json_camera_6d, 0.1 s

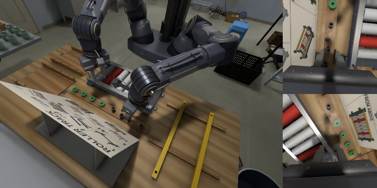R -195 -79 604, -7 63 78, -80 43 -42, 34. L -47 75 561, -26 51 82, 48 -67 57, 32. Camera 1372, 7 -63 -77
{"right": {"position": [-0.195, -0.079, 0.604], "rotation": [0.591, 0.653, -0.474, -0.803, 0.427, -0.415], "gripper": 0.034}, "left": {"position": [-0.047, 0.075, 0.561], "rotation": [-0.837, -0.542, 0.074, 0.482, -0.667, 0.568], "gripper": 0.032}}

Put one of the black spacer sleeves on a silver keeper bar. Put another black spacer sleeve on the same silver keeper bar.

{"right": {"position": [-0.170, -0.033, 0.595], "rotation": [0.716, 0.574, -0.398, -0.695, 0.529, -0.487], "gripper": 0.034}, "left": {"position": [-0.053, 0.090, 0.572], "rotation": [-0.843, -0.529, 0.096, 0.481, -0.662, 0.574], "gripper": 0.032}}
